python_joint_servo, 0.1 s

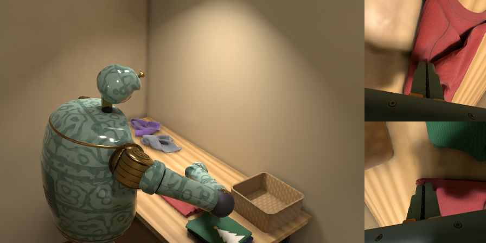R joints 71 28 -94 104 59 -84 9, 506 -72 23, 48 10 -87, -86 -16 -49, 3. L joints 60 56 -103 142 48 -109 49, 333 218 30, 49 8 -87, 85 15 50, 2. Torso joints 317. Base. Camera -349 -1178 1041, 48 77 -42, 86 -50 6
right.servo_j([1.246, 0.495, -1.638, 1.815, 1.025, -1.458, 0.165])
right.gripper.move(0.003)
left.servo_j([1.055, 0.972, -1.793, 2.484, 0.831, -1.896, 0.862])
left.gripper.move(0.002)
torso.move(0.317)
base.move(0.000, 0.000, 0.000)

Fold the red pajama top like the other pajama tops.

right.servo_j([1.245, 0.494, -1.638, 1.813, 1.025, -1.456, 0.164])
right.gripper.move(0.000)
left.servo_j([1.053, 0.966, -1.793, 2.483, 0.835, -1.909, 0.869])
left.gripper.move(0.004)
